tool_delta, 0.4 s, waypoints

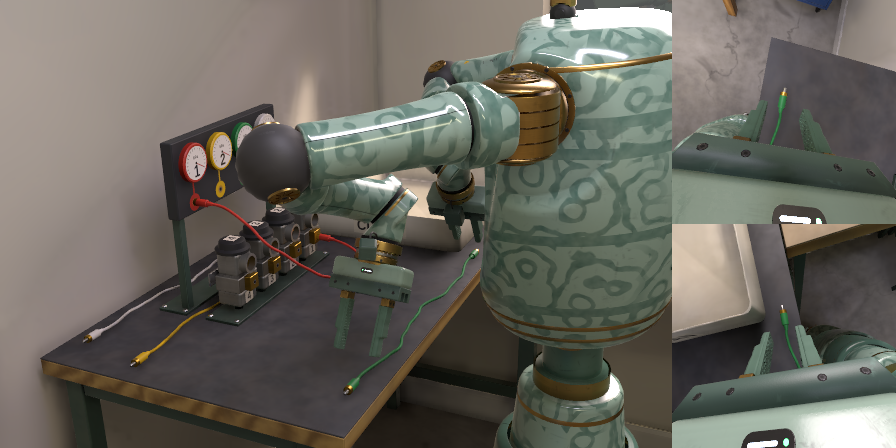R 233 563 1460, 24 86 46, 89 0 -46, 33. L 9 565 1035, -24 87 -43, -89 -2 46, 46. Camera 628, -1 34 94, 100 4 0

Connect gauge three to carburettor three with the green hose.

R503501502501500500500 L496500497500500500500
